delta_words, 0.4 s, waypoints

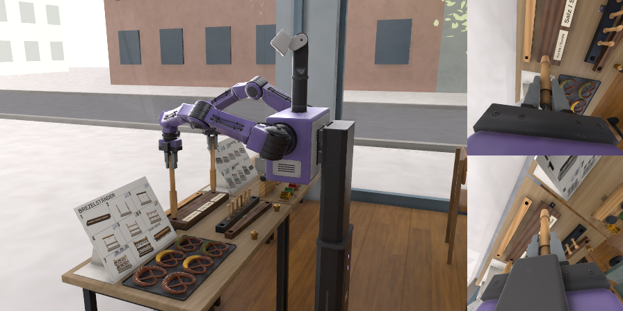R -121 498 2179, 0 100 1, 93 0 35, 22. L -288 498 1814, 0 100 0, 91 0 -42, 22. Base. Camera 792, 0 24 97, 100 1 0

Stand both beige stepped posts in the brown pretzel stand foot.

R down 3 close 22 L down 4 close 22 B500500500
